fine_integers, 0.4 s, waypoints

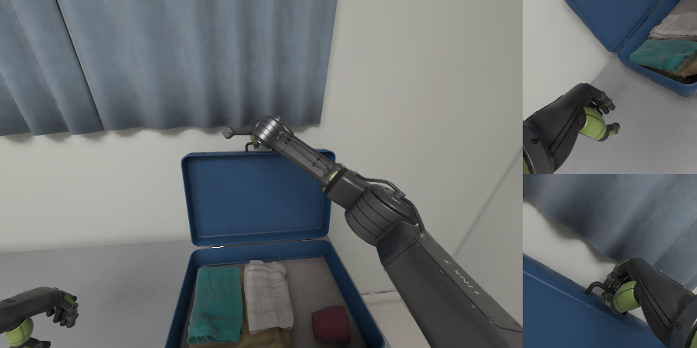R 782 -83 1249, 62 0 -79, 79 -4 61, 11, tips 16 35 122, 22 61 124, 4 62 124, -13 63 122, -28 63 109. L 378 377 989, -1 0 -100, -94 33 1, 26, tips 15 -26 125, 21 -67 126, 4 -67 126, -13 -67 121, -28 -69 109. Base. Head -8 26. Camera 114 -10 1455, 89 -13 -44, -14 -99 0
78177,-8312,124911,18771,18093,6454,1083,1624,3534,12241,2181,6068,12401,360,6168,12409,-1265,6251,12210,-2810,6311,10932,37802,37743,98887,18096,-25611,-67,2607,1451,-2599,12467,2134,-6709,12578,411,-6703,12555,-1300,-6733,12139,-2774,-6942,10900,0,0,0,-1393,4551

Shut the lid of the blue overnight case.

78432,-8284,124583,18769,18097,6460,1689,1502,3113,12344,2155,6293,12526,360,6283,12508,-1265,6472,12211,-2810,6737,10931,37794,37750,98894,18100,-25617,-63,2617,1467,-2594,12465,2131,-6655,12576,415,-6660,12553,-1297,-6683,12135,-2769,-6904,10901,3,4,2,-1392,4555
